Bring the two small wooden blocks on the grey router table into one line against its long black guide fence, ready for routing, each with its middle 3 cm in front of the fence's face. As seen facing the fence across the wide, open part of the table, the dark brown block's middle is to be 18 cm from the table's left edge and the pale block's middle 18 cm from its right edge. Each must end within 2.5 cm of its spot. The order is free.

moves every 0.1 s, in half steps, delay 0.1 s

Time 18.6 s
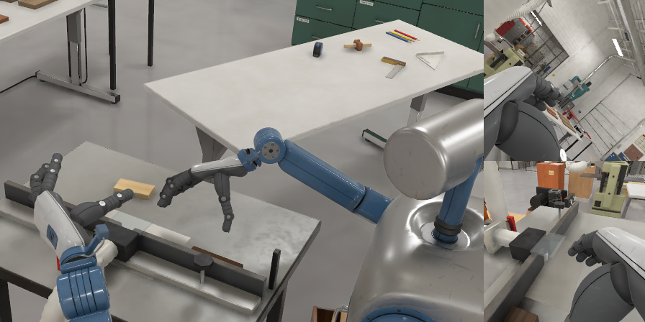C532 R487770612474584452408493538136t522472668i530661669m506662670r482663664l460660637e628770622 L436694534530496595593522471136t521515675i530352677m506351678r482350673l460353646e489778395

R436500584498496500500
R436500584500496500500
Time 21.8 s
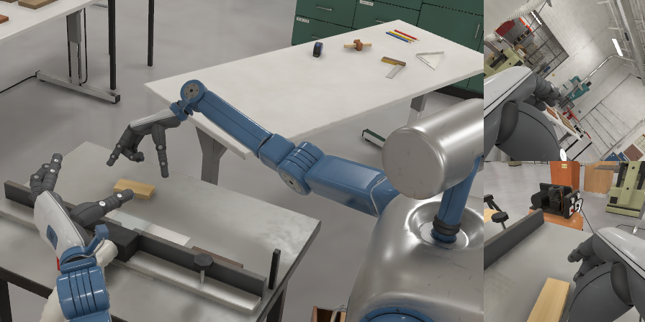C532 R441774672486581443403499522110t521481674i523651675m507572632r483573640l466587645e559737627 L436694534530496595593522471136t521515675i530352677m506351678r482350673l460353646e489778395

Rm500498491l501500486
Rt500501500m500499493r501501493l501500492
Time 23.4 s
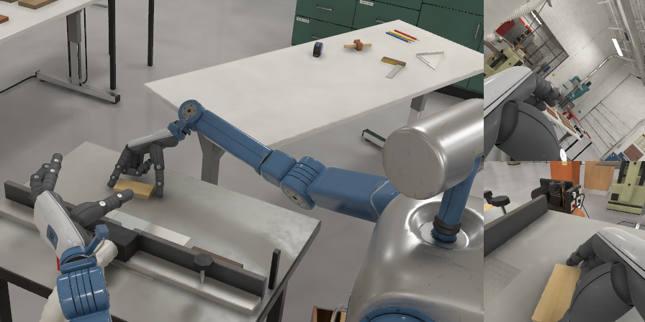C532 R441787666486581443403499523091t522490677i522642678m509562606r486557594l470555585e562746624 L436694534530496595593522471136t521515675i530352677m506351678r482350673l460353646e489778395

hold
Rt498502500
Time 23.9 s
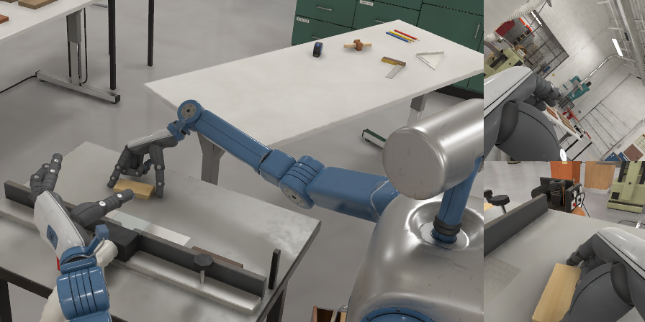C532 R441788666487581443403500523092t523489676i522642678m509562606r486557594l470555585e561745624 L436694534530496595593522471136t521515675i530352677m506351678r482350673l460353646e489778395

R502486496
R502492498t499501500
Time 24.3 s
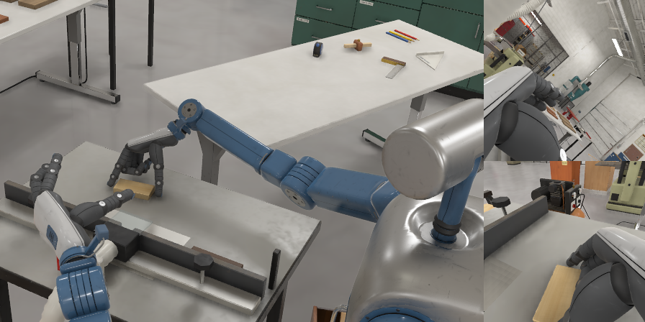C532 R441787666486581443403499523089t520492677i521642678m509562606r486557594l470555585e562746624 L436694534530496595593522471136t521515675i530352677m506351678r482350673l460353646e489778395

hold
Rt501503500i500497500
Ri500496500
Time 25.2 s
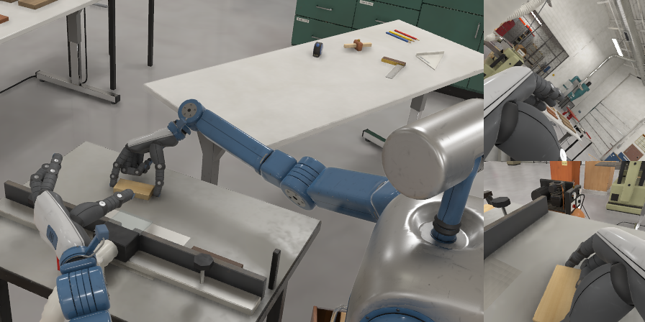C532 R441787666486581443403499523078t522499677i522633678m509562606r486557594l470555585e562746624 L436694534530496595593522471136t521515675i530352677m506351678r482350673l460353646e489778395

Rt500502500
Rt500513501i500487501m500500497r500500497l500501498
Rt501523501i501477501m500499495r500500496l501500496
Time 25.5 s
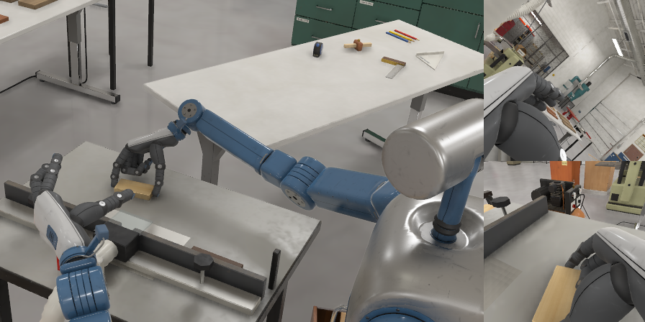C532 R441787666486581443403499523074t521501676i522631678m509562606r486557594l470555585e562746624 L436694534530496595593522471136t521515675i530352677m506351678r482350673l460353646e489778395

Rt501529500i501472500r500500496l501501496
R502490496m500500495r500500496l501501496
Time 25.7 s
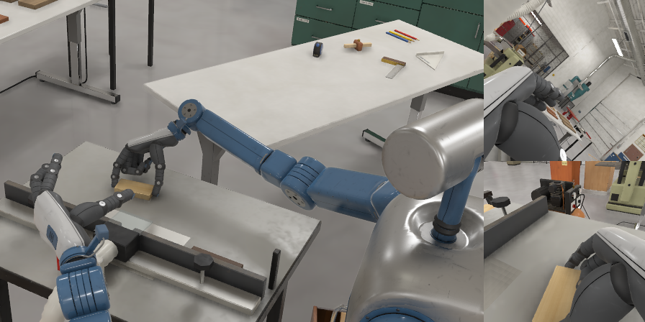C532 R441787666486581443403499523072t521502677i521629678m509562604r486557592l470556583e562746624 L436694534530496595593522471136t521515675i530352677m506351678r482350673l460353646e489778395

R500480496t501529499i502472499m501500495r500500496l501501496
R499462494m501500496r500500496
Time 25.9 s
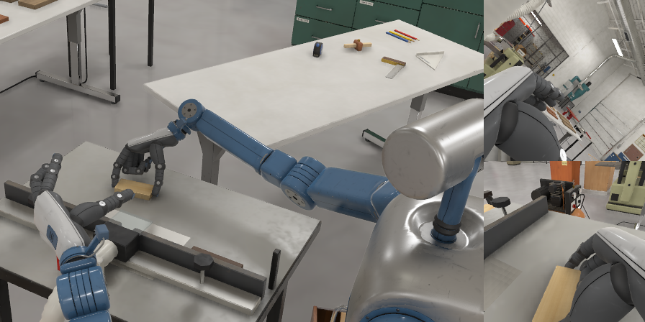C532 R441786666486581443403499523071t521503677i521629678m509561600r486557589l470556580e562746624 L436694534530496595593522471136t521515675i530352677m506351678r482350673l460353646e489778395

R495446491m500500496r500501496l500501497
R491446489t501529500m500500496r499501496l500501497
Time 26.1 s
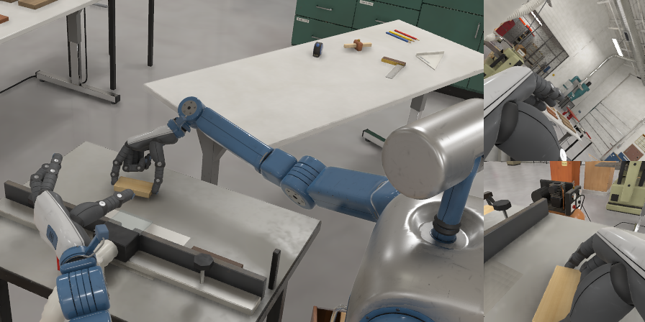C532 R440783666486581443403499523071t521503677i522629678m509561596r486557586l470557577e562746625 L436694534530496595593522471136t521515675i530352677m506351678r482350673l460353646e489778395

R489458489m500500496r499501496l500501497
R495478491m500501497l500501497
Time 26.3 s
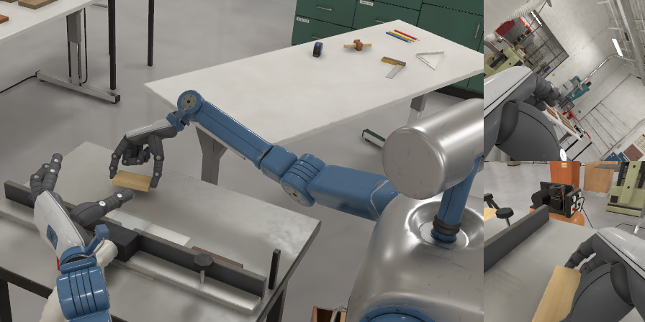C532 R439779665486581443403499523071t521503676i522628678m509561594r486558584l470558576e562744625 L436694534530496595593522471136t521515675i530352677m506351678r482350673l460353646e489778395

R499490494m500501497r500502498
hold
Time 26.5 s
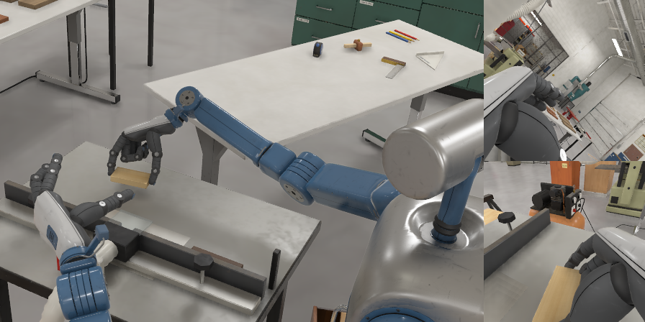C532 R438775664486581443403499523071t521503677i522628678m509561592r486558582l470558574e561743625 L436694533530496595593522471136t521515675i530352677m506351678r482350673l460353646e489778395

Rm500502498r500502498l500501499
hold
hold
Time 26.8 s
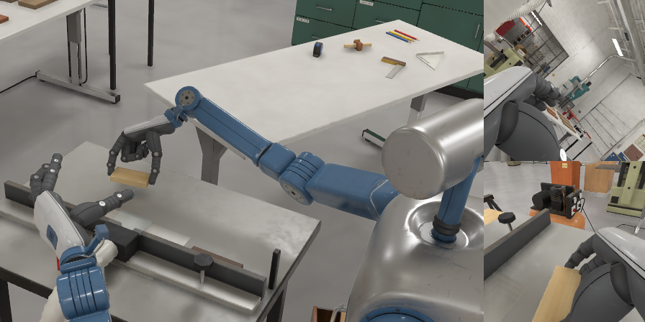C532 R438775664486581443403499523072t521502677i522628678m509564589r486560580l469559572e561743625 L436694534530496595593522471136t521515675i530352677m506351678r482350673l460353646e489778395

hold
R502494498
hold
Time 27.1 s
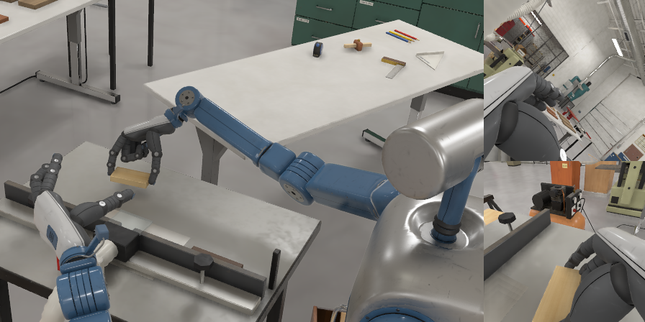C532 R438775664486581443403499523073t521502677i522628678m509564588r486560579l469560572e561743625 L436694534530496595593522471136t521515675i530352677m506351678r482350673l460353646e489778395

hold
hold
R491494489
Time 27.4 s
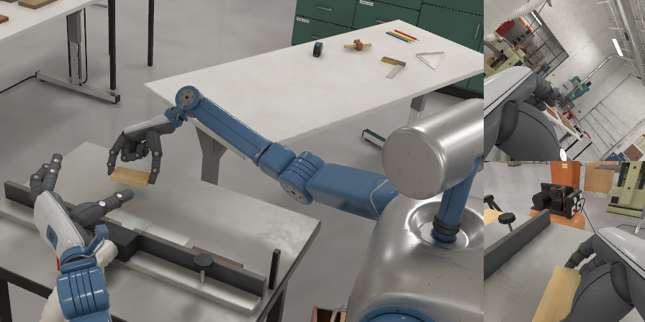C532 R438775664486581443403499523073t521502677i522628678m509564588r486560579l469560572e561743625 L436694534530496595593522471136t521515675i530352677m506351678r482350673l460353646e489778395

R476492480500504500500
R453490465500508500500
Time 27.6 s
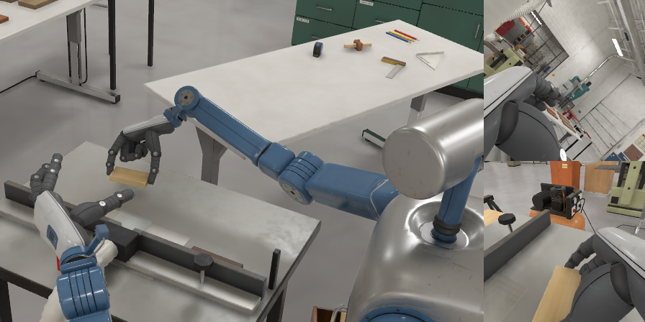C532 R437775664486581443403499523073t521502677i522628678m509564588r486560579l469560572e560743625 L436694534530496595593522471136t521515675i530352677m506351678r482350673l460353646e489778395

R434490454502510500500
R417492446502512500500t503530500r499501500
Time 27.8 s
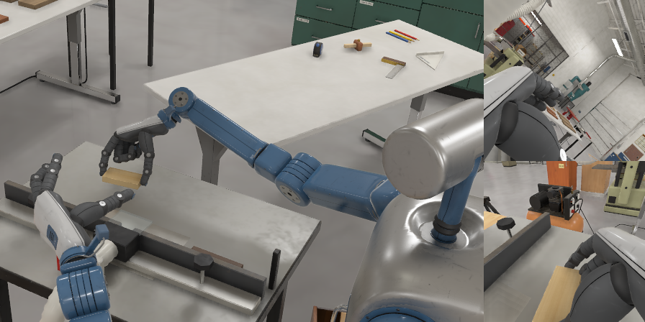C532 R431774660484581443404500527073t521502677i522628678m509564588r486560579l469560572e558743624 L436694534530496595593522471136t521515675i530352677m506351678r482350673l460353646e489778395

R411498445502516500500
R407506445502516502500
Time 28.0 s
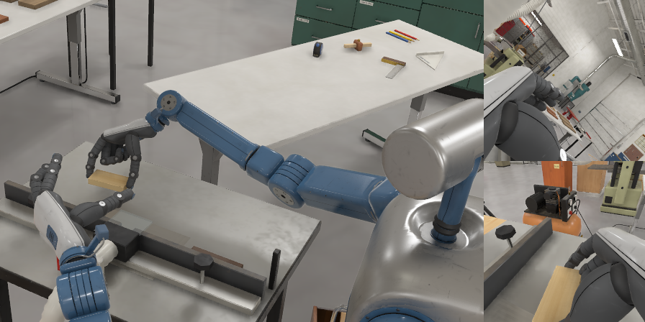C532 R421774654482581444405500531072t522503677i522628678m509564588r486561579l469560572e553743621 L436694534530496595593522471136t521515675i530352677m506351678r482350673l460353646e489778395

R409516447502514502500
R416528450502514502500
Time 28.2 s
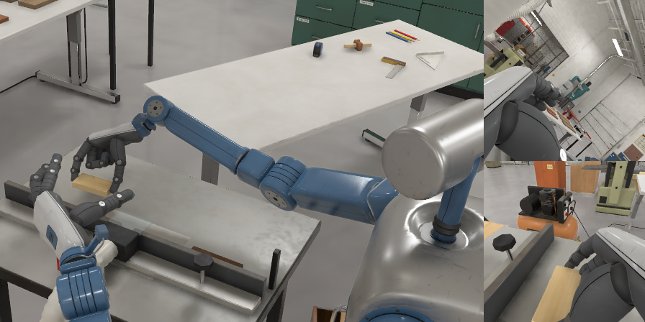C532 R414775650479581445406500535072t522503677i522628678m509564588r485561580l469560572e547743617 L436694534530496595593522471136t521515675i530352677m506351678r482350673l460353646e489778395

R426536449502512502500
R446538453
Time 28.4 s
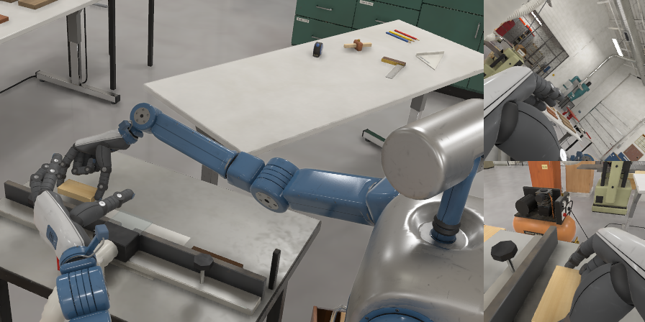C532 R402779644476581446408500540072t522503677i522628678m509564588r485561580l469560572e541741612 L436694534530496595593522471136t521515675i530352677m506351678r482350673l460353646e489778395

R464530460
R481522472
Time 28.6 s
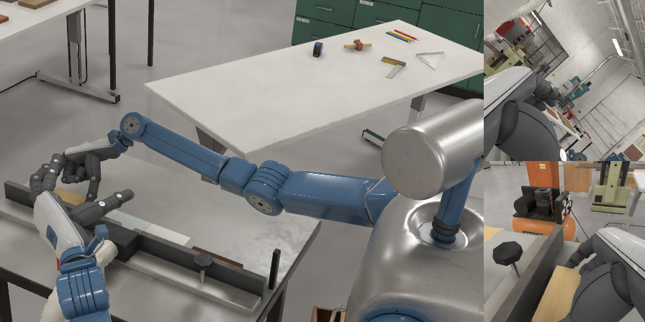C532 R397784639476581446409500541072t522503677i522628678m509564588r485561580l469560572e537741608 L436694534530496595593522471136t521515675i530352677m506351678r482350673l460353646e489778395

R490514477
R495508485
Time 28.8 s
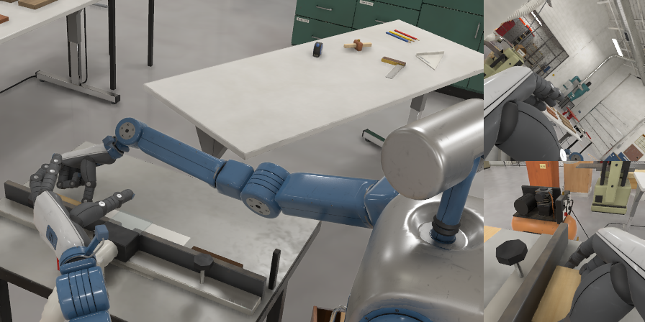C532 R395785637475581446409500541072t522503677i522628678m509564588r485561580l469560572e535741606 L436694533530496595593522471136t521515675i530352677m506351678r482350673l460353646e489778395

R497504488t500529500
hold
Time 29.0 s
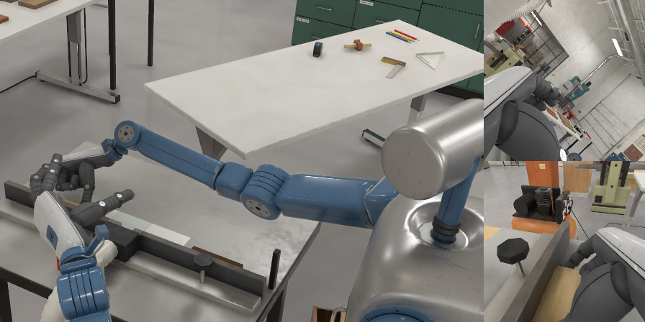C532 R394787636475581447409499542073t522502677i521628678m509564588r485561580l469560572e535742605 L436694534530496595593522471136t521515675i530352677m506351678r482350673l460353646e489778395

R501500490
hold
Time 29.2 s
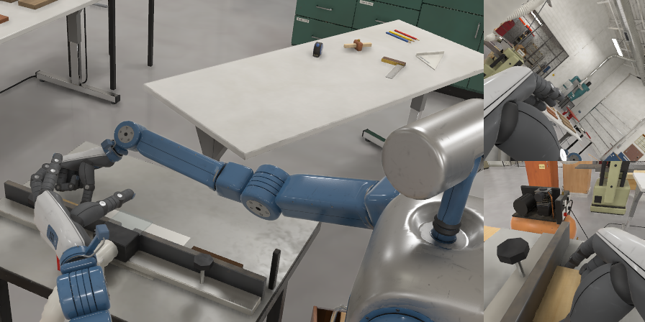C532 R394787636475581447409499542073t521502677i521628678m509564588r485561580l469560572e535742605 L436694534530496595593522471136t521515675i530352677m506351678r482350673l460353646e489778395

hold
R503498492t501515501i501486501
R503496494t501500500i500500501
Rt500499500i500501500
hold
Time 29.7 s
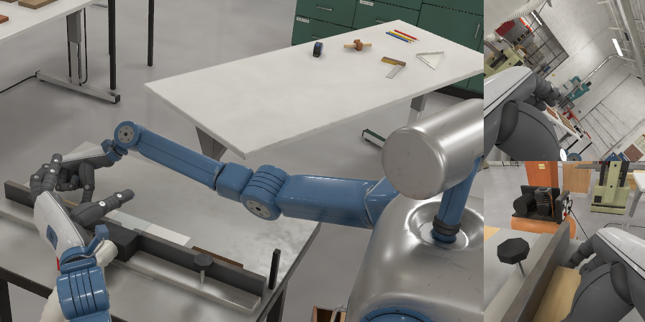C532 R394787636475581447409499542073t521502677i521629678m509564588r485561580l469560572e535743605 L436694534530496595593522471136t521515675i530352677m506351678r482350673l460353646e489778395

Rt501500500i500500499
R504496496t500499500i500501500
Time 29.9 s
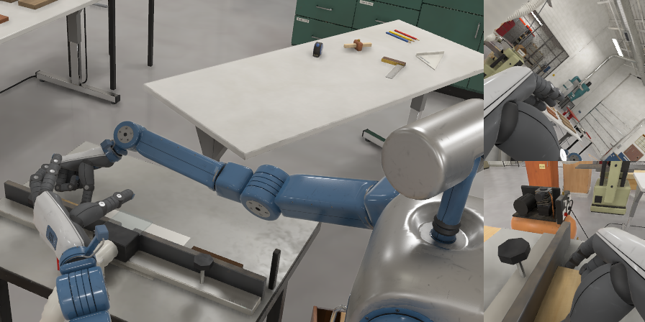C532 R393787635475581447409499542076t521500676i521630678m509564588r485561580l469560572e535743604 L436694533530496595593522472136t521515675i530352677m506351678r482350673l460353646e489778394

Rt500496500i500505500m500500501r500500501l500500501 L502498498
Rt500493500i500509500m500499507r500498506l500499502
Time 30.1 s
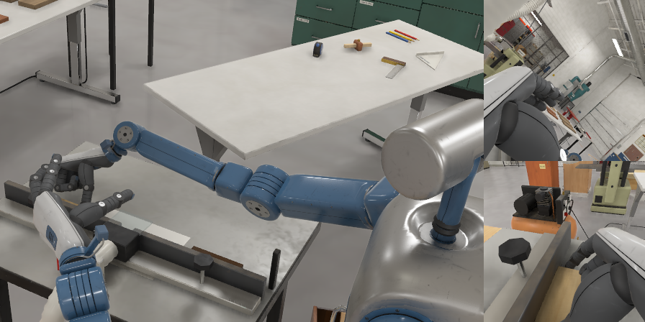C532 R393787635475581447409499542076t521500676i521631677m509564588r485561580l469560572e535743604 L436694533530496595593522472136t521515675i530352677m506351678r482350673l460353646e489778395

Rt501495500i501506500m500499508r500498505l501497507
Rt501499500m500500508r500498509l502495507
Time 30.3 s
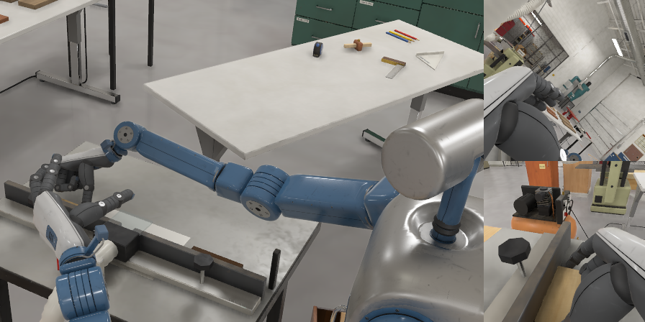C532 R394787635475581447409499542083t521495676i521636678m509564591r486560582l468559573e535743605 L436694533530496595593522471136t521515675i530352677m506351678r482350673l460353646e489778394

Ri500499500m500500508l501498507
R502494496t500499500i500501500m500499507r500499506l500501504
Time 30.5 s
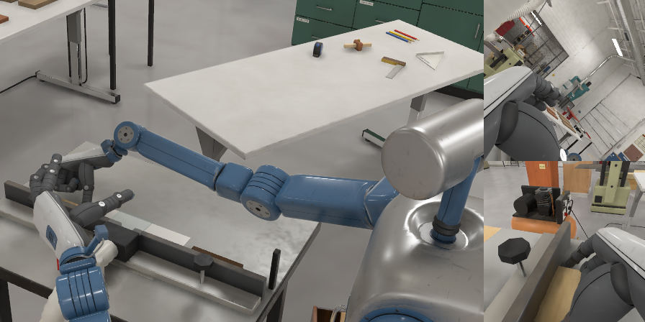C532 R394787635475581447409499542086t521493676i522639678m509563597r486558587l469556578e535743605 L436695533530496595593522471136t521515675i530352677m506351678r482350673l460353646e489778395

R504486498t500495500i500505500m500499505r500500503l501500503
R506474503m500499503r500500503l501500502e491476505
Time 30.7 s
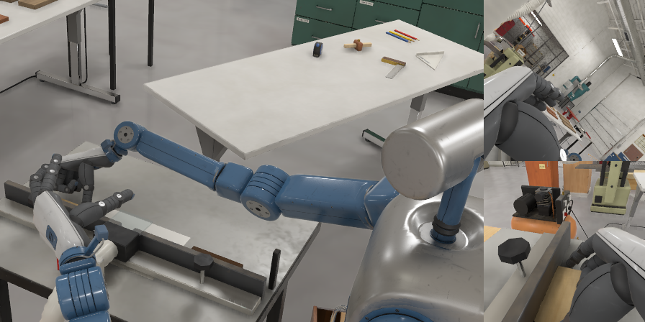C532 R394787635475581447409499542086t521494676i521639678m509563602r486558591l469556582e535743605 L436695533530496595593522471136t521515675i530352677m506351678r482350673l460353646e489778394

R511454509 L504496498
R518436518l500500501 L504496498
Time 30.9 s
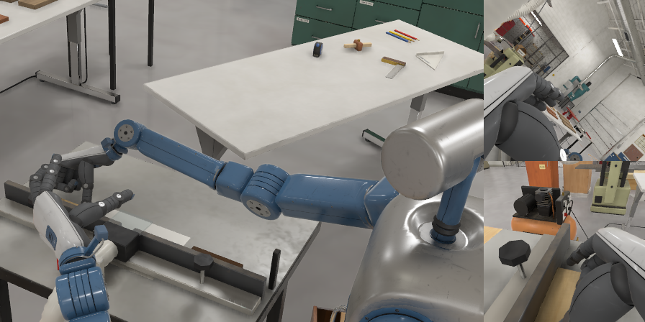C532 R394785636475581447409499542092t521489676i521644678m509562605r486557593l470556583e535742606 L436695533530496595593522471136t521515675i530352677m506351678r482350673l460353646e489778394

R533422529
R545416534
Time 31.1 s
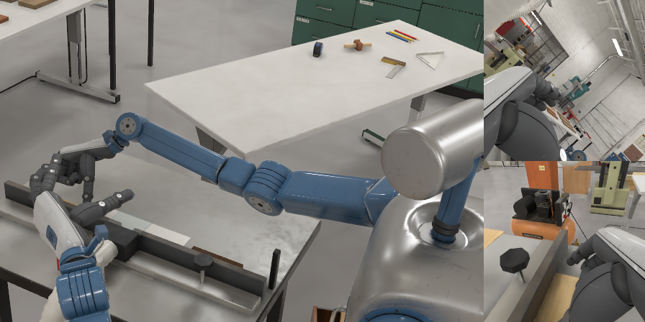C532 R395779638475581447409499542092t521489676i521644678m509562605r486557594l470556584e537741608 L436694534530496595593522471136t521515675i530352677m506351678r482350673l460353646e489778395

R551422537
R549436533
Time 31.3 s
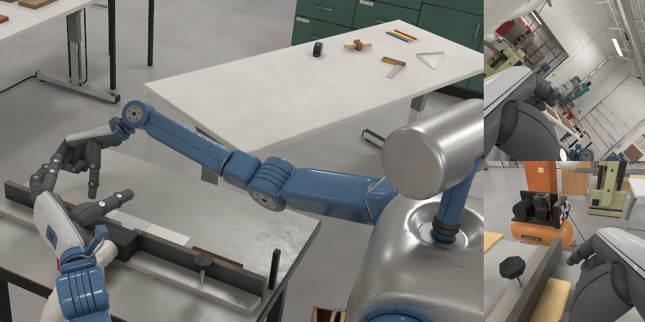C532 R399770642474581447409499542092t521489676i521644678m509562605r486557594l469556584e540740612 L436694533530496595593522471136t521515675i530352677m506351678r482350673l460353646e489778395

R540454524
R527470515
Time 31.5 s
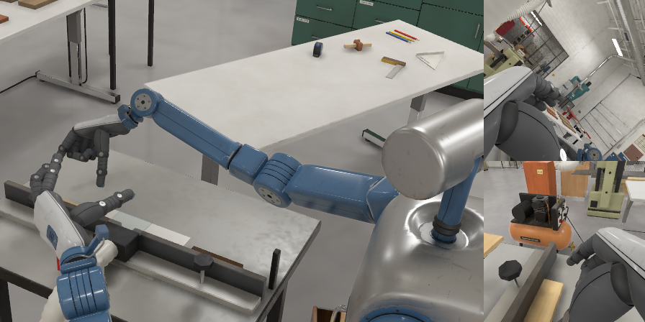C532 R404763646474581448409498542092t521489676i521644678m509562605r486557594l469556584e544739615 L436694533530496595593522471136t521515675i530352677m506351678r482350673l460353646e489778395

R514486503
hold
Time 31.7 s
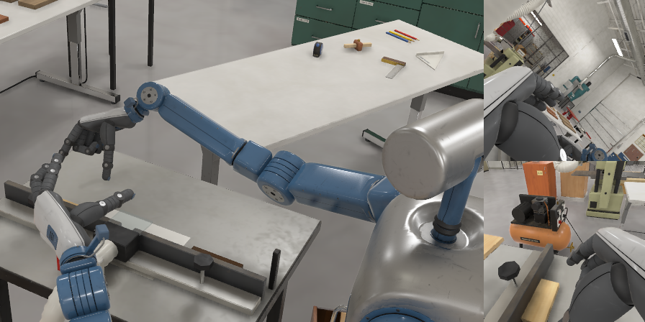C532 R407760648474581447409498542092t521489676i521644678m509562605r486557594l469556584e545738617 L436694534530496595593522471136t521515675i530352677m506351678r482350673l460353646e489778395

hold
hold
